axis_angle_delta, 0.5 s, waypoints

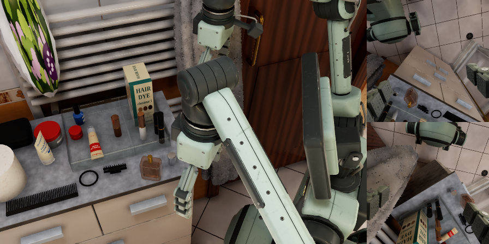R 407 -20 232, 0 0 -100, 0 100 0, 116. L 316 258 232, 0 0 -100, 0 100 0, 116. Camera 200 574 768, 29 -61 -74, -90 -43 1

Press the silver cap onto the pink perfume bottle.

right position: 0.9 1.8 -2.6; rotation: 0.09 -0.63 0.77 5.5; gripper: 7.6
